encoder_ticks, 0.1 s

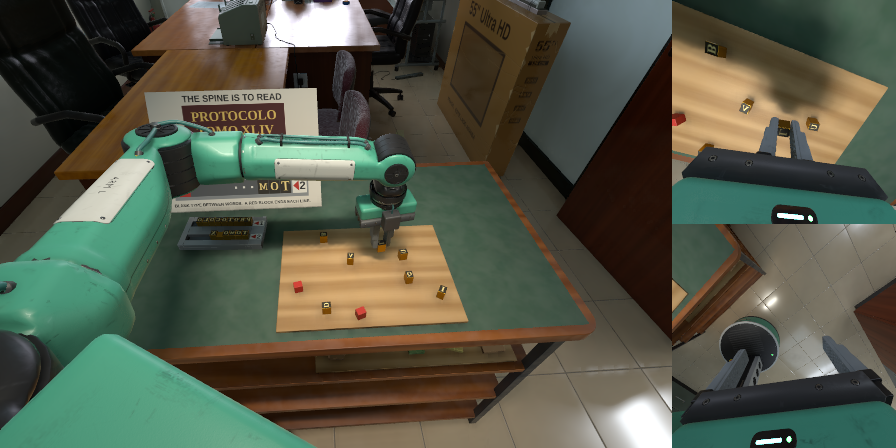R joints 154 79 -131 123 -69 103 -138, 404 -414 324, 0 0 -100, 0 -100 0, 110. L joints 80 35 -89 96 81 -86 -81, 603 149 70, 0 0 -100, 60 -80 0, 17. Torso joints 557. Base. Head 25 45. Camera 129 34 600, 64 30 -71, 42 -91 0
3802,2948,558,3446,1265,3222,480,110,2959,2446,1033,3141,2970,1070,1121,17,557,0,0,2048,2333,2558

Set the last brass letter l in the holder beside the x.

3802,2948,558,3446,1264,3222,479,110,2949,2551,1040,3206,2968,1075,1218,11,557,0,0,2048,2332,2558
